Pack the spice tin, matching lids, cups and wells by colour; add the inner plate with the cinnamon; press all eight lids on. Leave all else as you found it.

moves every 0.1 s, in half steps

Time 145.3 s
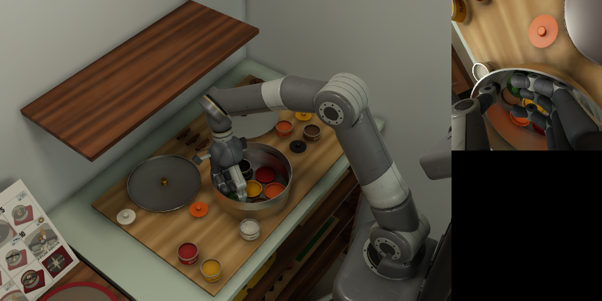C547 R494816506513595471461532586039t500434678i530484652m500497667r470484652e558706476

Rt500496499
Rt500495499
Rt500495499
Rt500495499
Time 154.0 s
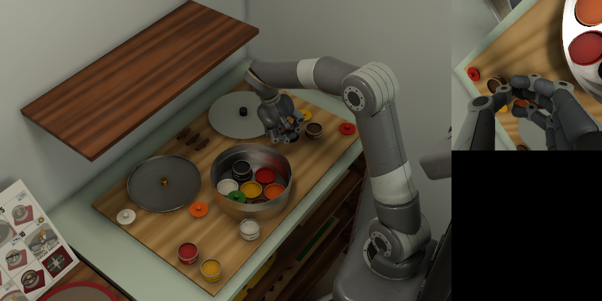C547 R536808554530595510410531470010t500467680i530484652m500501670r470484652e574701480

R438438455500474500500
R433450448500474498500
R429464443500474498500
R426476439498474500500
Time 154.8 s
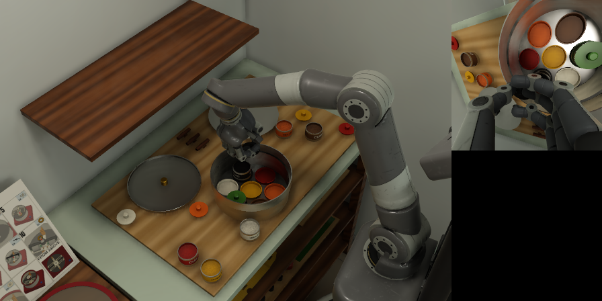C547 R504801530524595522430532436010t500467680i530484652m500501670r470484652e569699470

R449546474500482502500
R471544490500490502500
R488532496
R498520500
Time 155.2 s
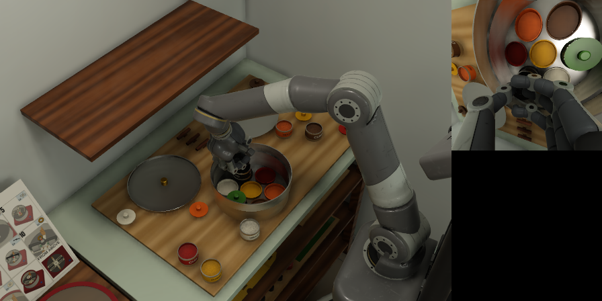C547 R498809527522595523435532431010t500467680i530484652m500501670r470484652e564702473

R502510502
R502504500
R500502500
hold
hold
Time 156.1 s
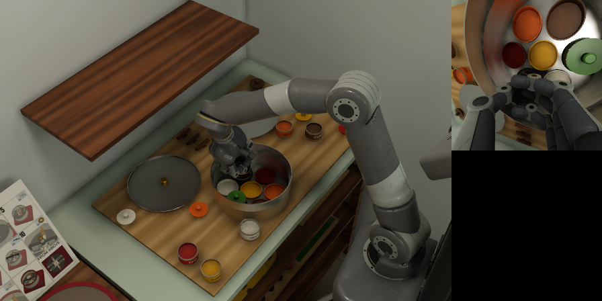C547 R499813527522595523434532432010t500467681i530484652m500501670r470484652e564703474

R500524500498500502500
R498522498495500503500
R498524498495500503500
R500532498493500505500
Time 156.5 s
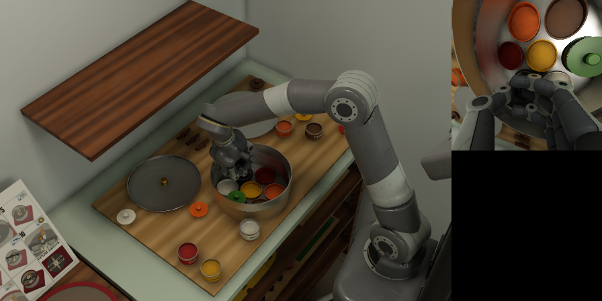C547 R499816527521595522434530431010t500466681i530484652m500499668r470484652e563703475

R500540498493498507500m500494497
R500546498491498507500m500492497
R500546498489500504500m500491496
Rm500490495
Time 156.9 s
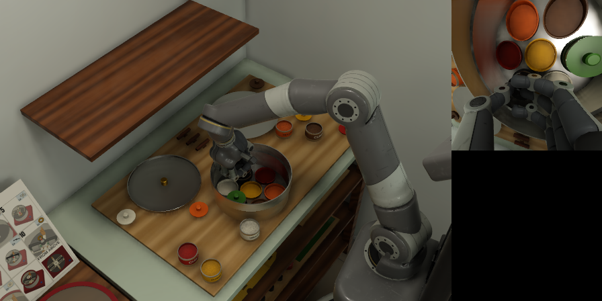C547 R498817527519595523434530431010t500464680i530484652m500498668r470484652e563703475

R502546500m500489495
Rm500489494
R504542501
R504532501489498504500
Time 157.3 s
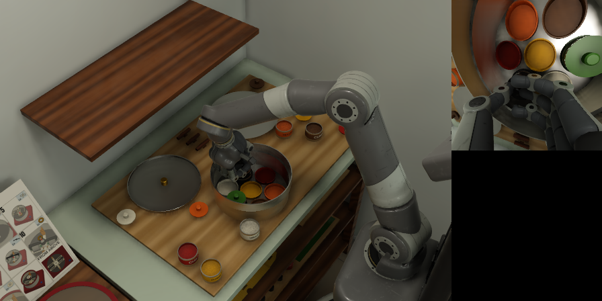C547 R498817527520595523434530432010t500463680i530484652m500496668r470484652e563703475

R504518503492498503500
R504500503494500501500
R504486503496500499500
R504478503498500500500m500498497
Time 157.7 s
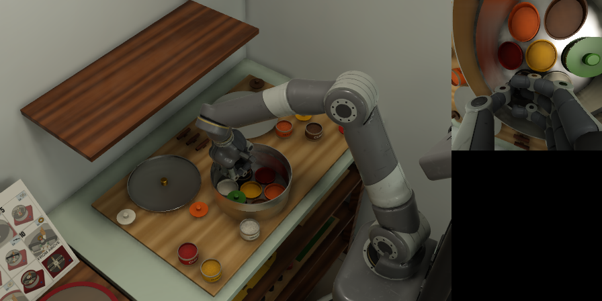C547 R499816527522595523435531431010t500465681i530484652m500498669r470484652e563703474

R502474500500500500500m500495495
R500482500m500493494
R500492500m500487491
hold
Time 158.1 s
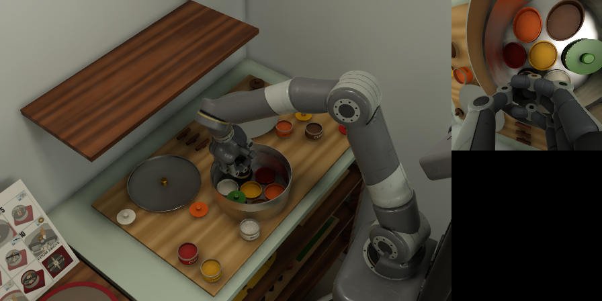C547 R499812527522595523435531431010t500469680i530484652m500502669r470484652e564702473

hold
hold
R500508500
R500516500
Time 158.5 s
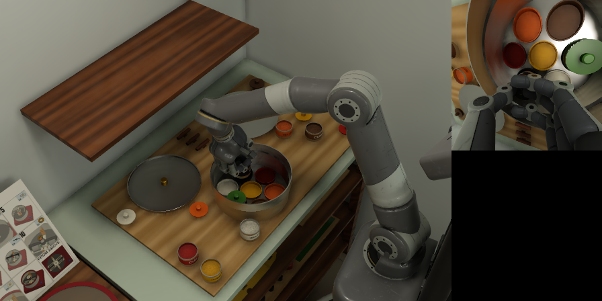C547 R499812527521595522435531431010t500469680i530484652m500502669r470484652e564702474

R500520500
R500518500
hold
R499506496
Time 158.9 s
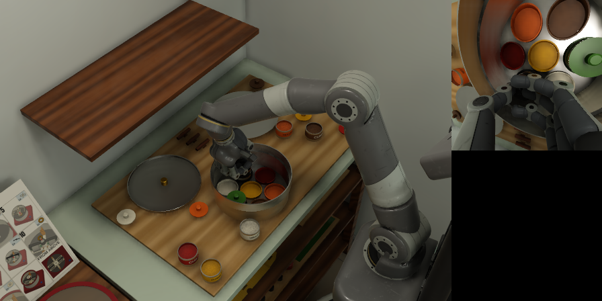C547 R499815528522595523435531431010t500468681i530484652m500501668r470484652e563703475

R499504496500500500500
hold
Rt500491499m500494499
Rt500479499m500492500
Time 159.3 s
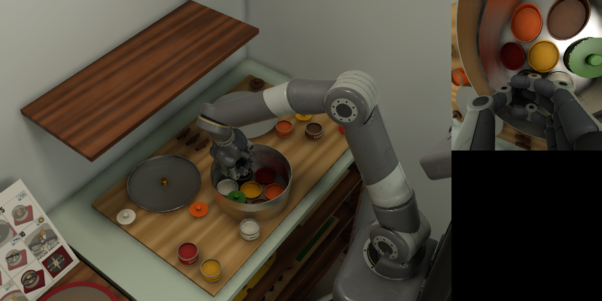C547 R499816527522595523435532431010t500467680i530484652m500501668r470484652e563703475

Rt500478499m500492500
Rt500477498m500492499
Rt500479497m500494498
Rt500489498m500497497
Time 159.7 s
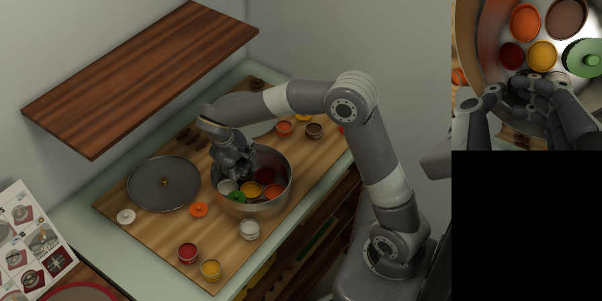C547 R499816527522595523435531431027t500442679i530484652m500492668r470484652e563703474

Rt500496499m500503498
Rt500501500m500508500
Rt500502500m500508500
Rt500502500m500509501
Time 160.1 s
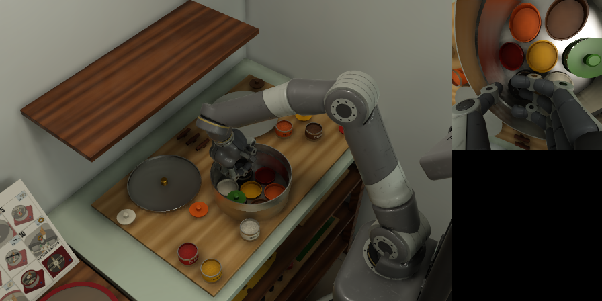C547 R499816527522595523435531431036t500438678i530484652m500497667r470484652e563703475

Rm500506501
Rm500500501
Rt500505499m500496501
R498498500t500507499m500494500
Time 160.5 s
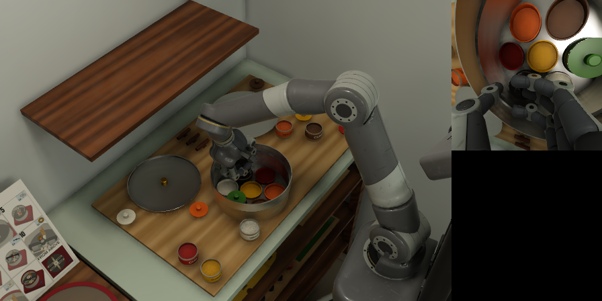C547 R499816527522595523435531431037t500440678i530484652m500501668r470484652e563703475

R496488497t500508499
R495476493m500496499
R492462487t500503499m500497499
R481454477500498500500t500502499m500499500
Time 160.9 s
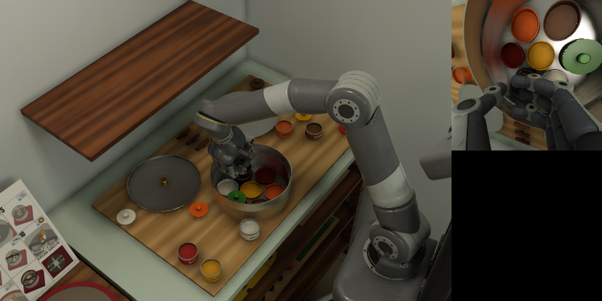C547 R498811526521595523435531431025t500447677i530484652m500496667r470484652e564702473

R459452460500496500500
R438456442500494498500m500501500
R422468436500494498500t500501500
R416482437500496500500
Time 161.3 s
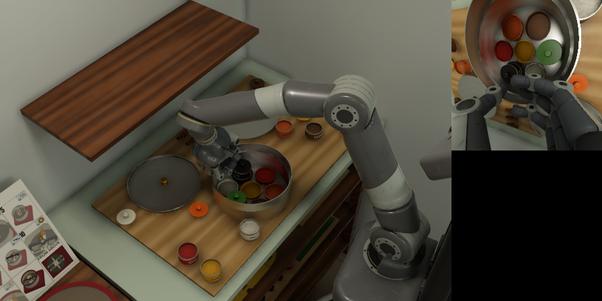C547 R485801514521595524437532429024t500449676i530484652m500496667r470484652e560703470

R414498437500496500500
R416512437500494500500
R430532441500494500500
R447550446
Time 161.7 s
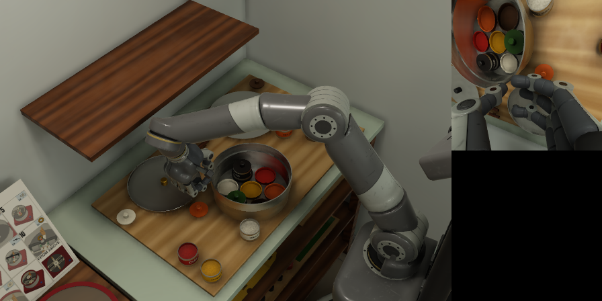C547 R469802502520595525440532427024t500449676i530484652m500496667r470484652e547710469

R473570452500498502500
R494582459
R503570476500498502500
R503552490e490512511
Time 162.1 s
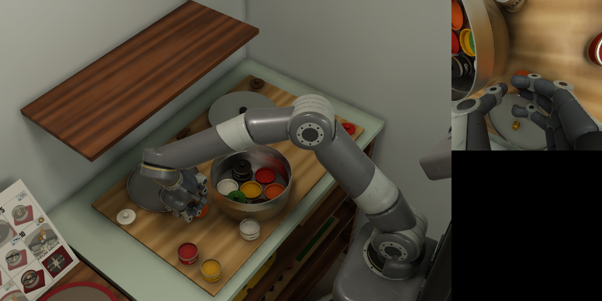C547 R464820492520595525441532426024t500449676i530484652m500496667r470484652e540714468

R503536496e492510513
R500524500
R500512500
R500506500
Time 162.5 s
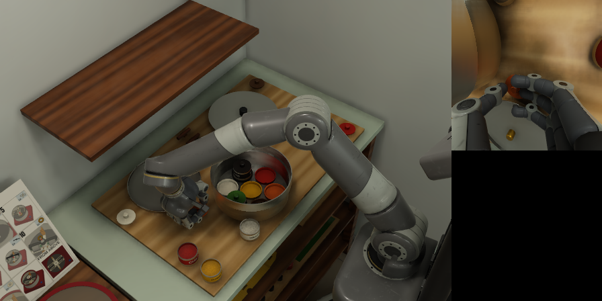C547 R464826491520595525441532426024t500449676i530484652m500496667r470484652e539716470

hold
hold
Rt500512500
Rt500514502
Rt500513502
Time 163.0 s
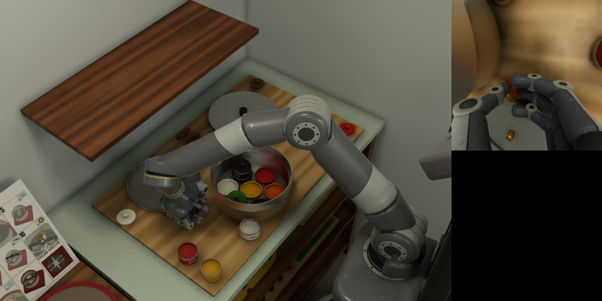C547 R464826491519595525441531426019t500453676i530484652m500496667r470484652e539716470

Rt500513502
Rt500514501
Rt500514501
Rt500516499m500497499
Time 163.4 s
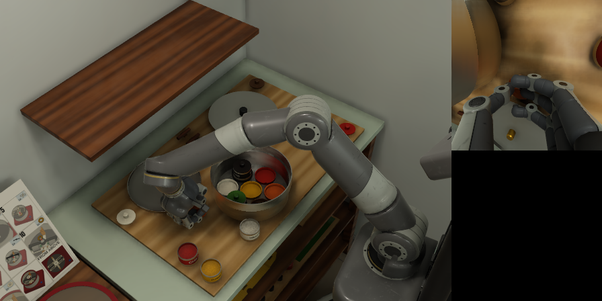C547 R464825491519595525441532426011t500465679i530484652m500499668r470484652e539716470

Rt500516498m500494498
R500506500m500491496
Rm500490495
Rm500489494
hold
R500504500m500494497
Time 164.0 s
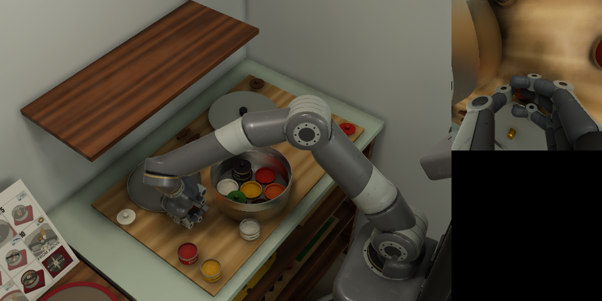C547 R464825491520595525441532426010t500467680i530484652m500500669r470484652e539716470

R500490500m500491495
R500468502m500489493
R500434512m500489493
R501410524500498500500
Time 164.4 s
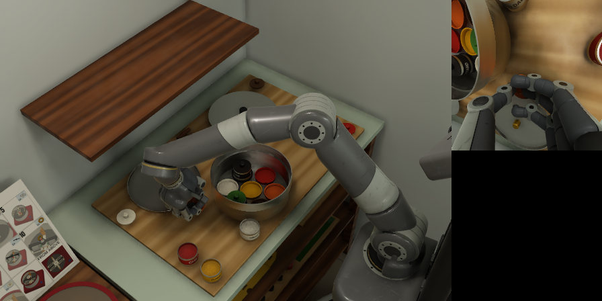C547 R464815493519595525441532425009t500469680i530484652m500501669r470484652e542713469

R506406539
R517410553500498500500
R537428566
R554448573
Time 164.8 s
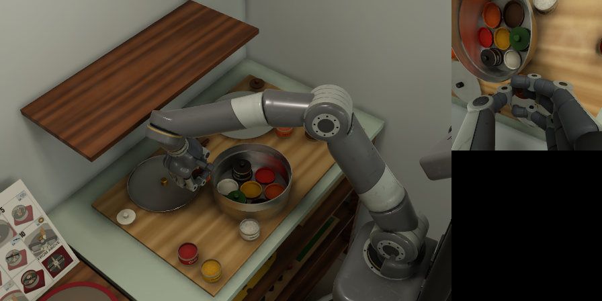C547 R470797506518595525442531425009t500469680i530484652m500501669r470484652e550708469

R565472578
R573490579
R576500578500500498500
R576502578
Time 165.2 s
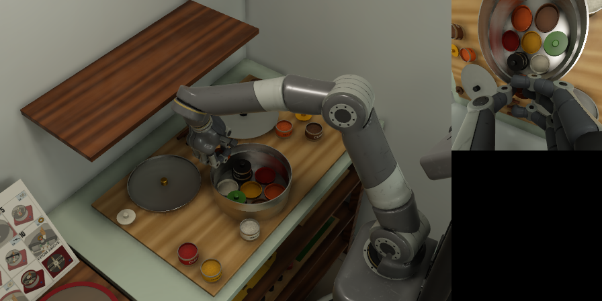C547 R486795523519595525443532424009t500469680i530484652m500501669r470484652e560703471

R576504578
R578506578
R578508578500502500500
R576510578
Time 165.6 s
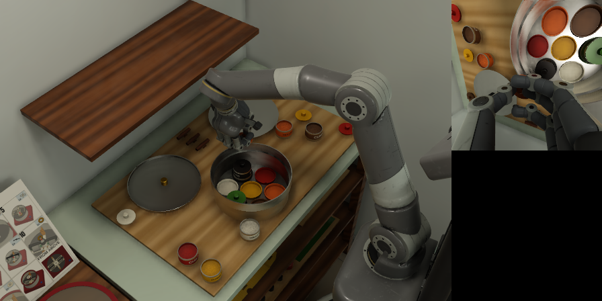C547 R503796541519595525442531425009t500469680i530484652m500501669r470484652e568700473

R576512576
R576516576
R576522576
R574526575502502500500
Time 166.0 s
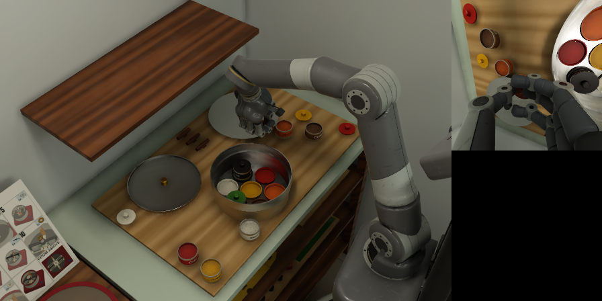C547 R520800558519595525442531425009t500469680i530484652m500501669r470484652e573700476

R574526573e520506531
R571528569
R555528554
R537528538
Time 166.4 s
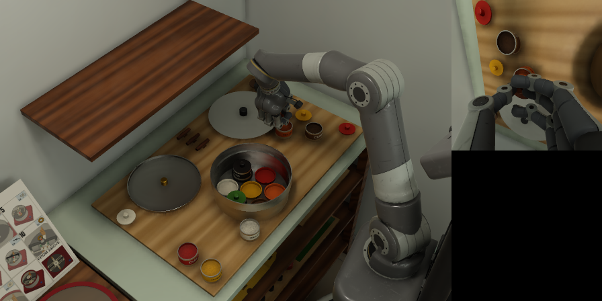C547 R534807572519595525441531425009t500469680i530484652m500501669r470484652e577702483

R517526519
R505522505
R498514498
R498506498
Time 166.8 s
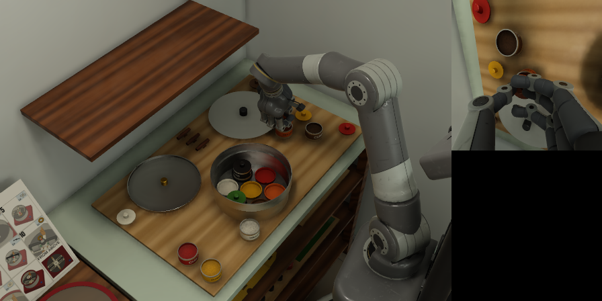C547 R535811573519595525441532426009t500469680i530484652m500501669r470484652e577703485

hold
hold
hold
R500508500m500490495
R500518500m500488494
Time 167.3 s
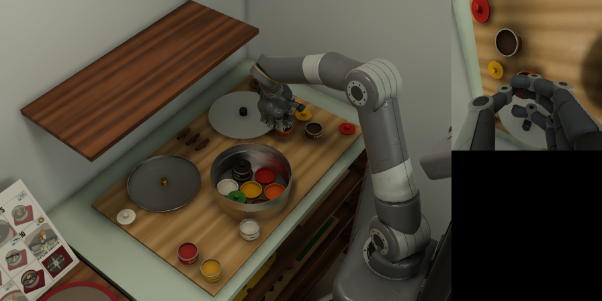C547 R535812573519595525441532426009t500469680i530484652m500502669r470484652e577703485

R500522500
R500522500m500487493
R500522500498500502500m500486492
R500524500495500503500m500486492
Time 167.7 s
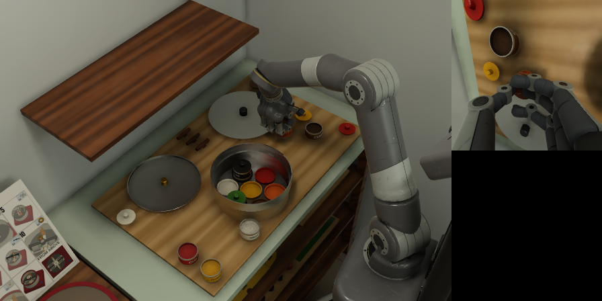C547 R535816573519595525441531425010t500467680i530484652m500500668r470484652e576704487

R500528498495500503500
R498534498493500503500
R498542498491500505500m500494498
R500550498489500506500m500492497
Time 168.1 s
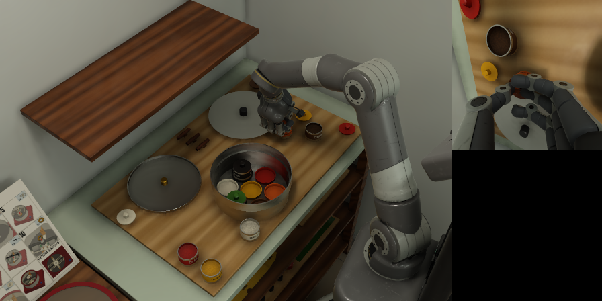C547 R535817573518595525440531426010t500465680i530484652m500498668r470484652e576704488

R500550498m500491497
R500550498m500490497
Rm500489496
Rm500490495
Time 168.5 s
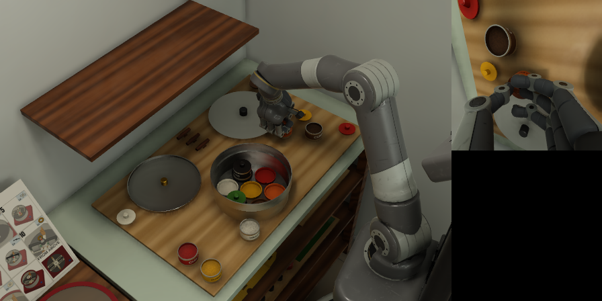C547 R535817573518595526440531426010t500463680i530484652m500496668r470484652e575704487

R504546501
R504534503487498504500
R506518503490500503500
R506502503492500503500
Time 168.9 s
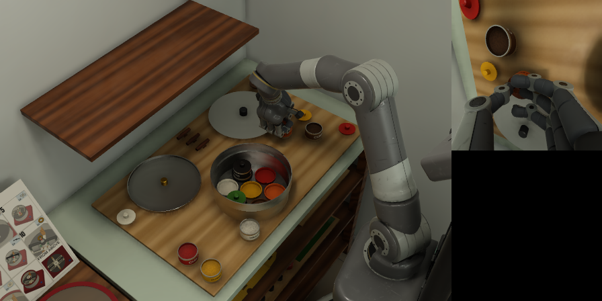C547 R534817573519595526441532426010t500463680i530484652m500496668r470484652e575704487

R506486503496500501500m500499498
R504478503498500500500m500498496
R502474502500500500500
R502484500m500490493
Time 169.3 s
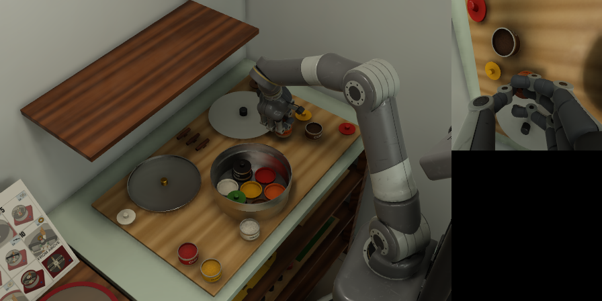C547 R535813573520595525441532426010t500470680i530484652m500503669r470484652e576704486

R500492500m500486492
Rm500487493
hold
hold
R500506500
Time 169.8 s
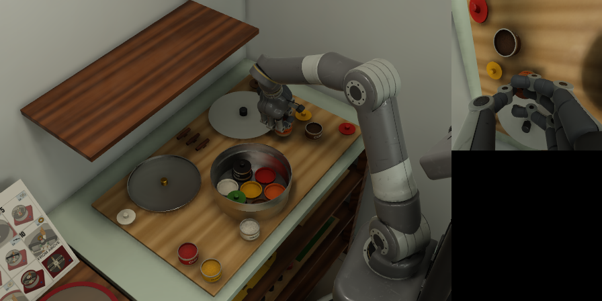C547 R535812573519595524441531426010t500470680i530484652m500503669r470484652e576703486

R500514500
R500518500
R500516500
hold
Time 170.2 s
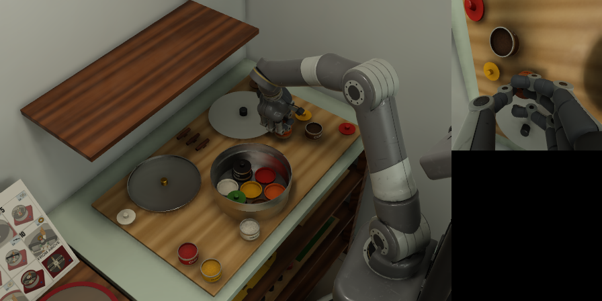C547 R535816573519595524441531426010t500470680i530484652m500503669r470484652e575704487

hold
hold
Rt500480499m500489497
Rt500479499m500490497
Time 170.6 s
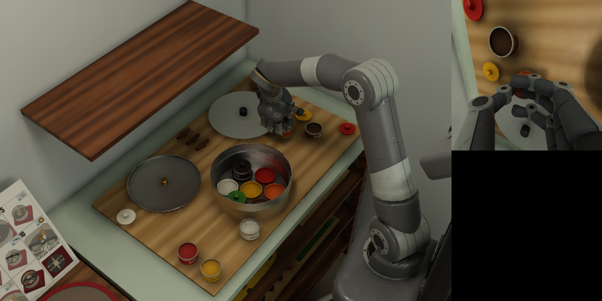C547 R535816573519595524441531426012t500463680i530484652m500498668r470484652e575704487

Rt500479499m500490498
Rt500479497m500493498
R500502500t500486497m500499500
Rt500493498m500503500
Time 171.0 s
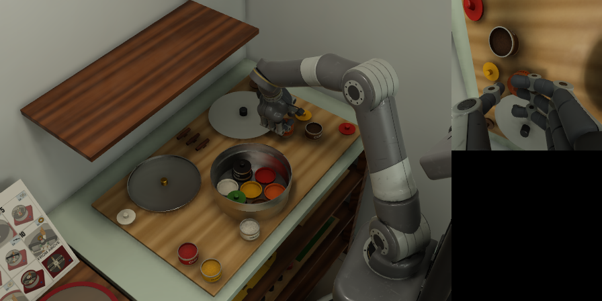C547 R535816573519595524441531426026t500441678i530484652m500491666r470484652e575704487

Rt500500499m500508501
Rt500504500
Rt500506500m500503501
Rt500506499
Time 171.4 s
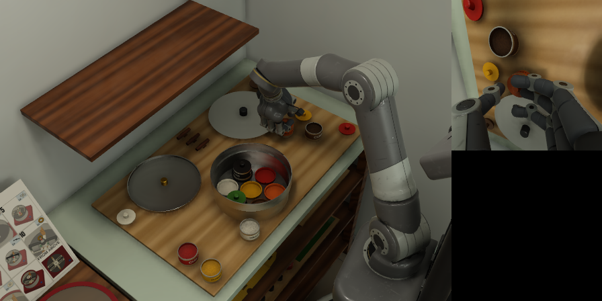C547 R535816573519595524441531426030t500444677i530484652m500498667r470484652e575704487

Rt500505499m500499500
hold
Rt500502499m500499500
R502506500
R502512502
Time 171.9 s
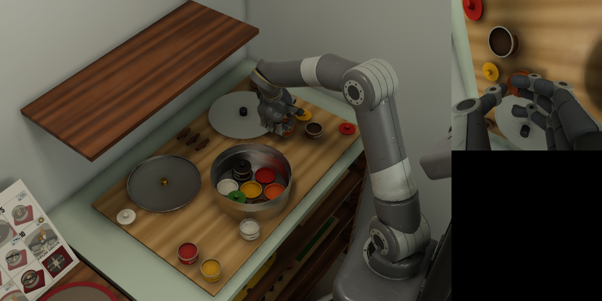C547 R535816573519595524441531426025t500449676i530484652m500497667r470484652e575704487

hold
R500502500
hold
hold
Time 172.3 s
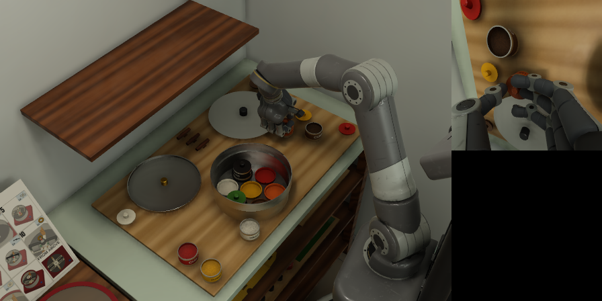C547 R535818573519595524441531426024t500449676i530484652m500496667r470484652e575705488

Rt500512500
Rt500517502
hold
Rt500516502
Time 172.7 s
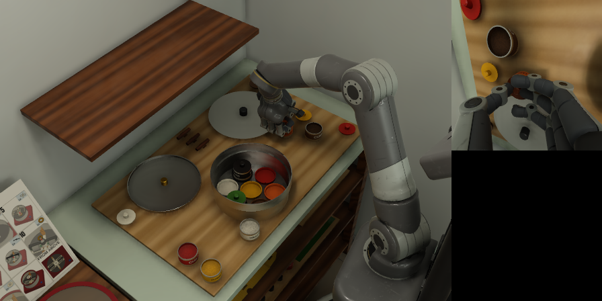C547 R535818573519595524441531426012t500461677i530484652m500497667r470484652e575705488

Rt500515502
Rt500516501m500498499
Rt500518500m500495498
Rt500518498m500492495
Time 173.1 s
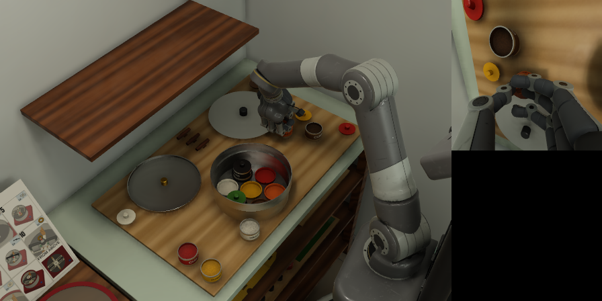C547 R536817574520595525441532426010t500468681i530484652m500500670r470484652e575704487

Rm500488492
Rm500486491
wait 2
R497494495
R496478489
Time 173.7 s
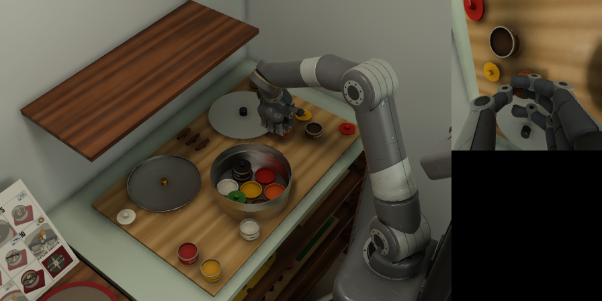C547 R535816573520595525441532426009t500469681i530484652m500502670r470484652e575704487

R496456469500498500500
R496442445m500490494
R492436430500498500500m500486491
R491440422498498500500
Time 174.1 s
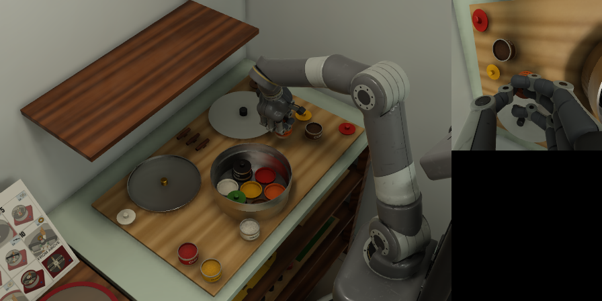C547 R534805563519595526442532425009t500471681i530484652m500503670r470484652e579698476

R492442418498496500500
R490444418
R488448413498498500500
R485456411498498500500
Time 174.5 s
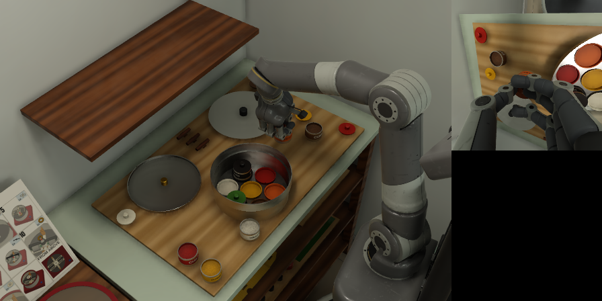C547 R532792544518595526444532424009t500471681i530484652m500503670r470484652e586693461

R483470407
R480484404498498498500
R476494402498496498500
R478500404
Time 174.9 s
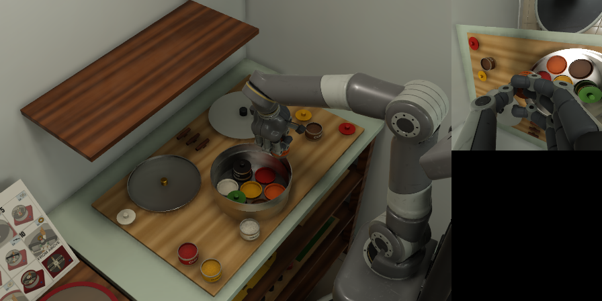C547 R528788523518595526446532422009t500471681i530484652m500503670r470484652e591691449

R480504414500498500500
R484506431
R490508458
R495510481
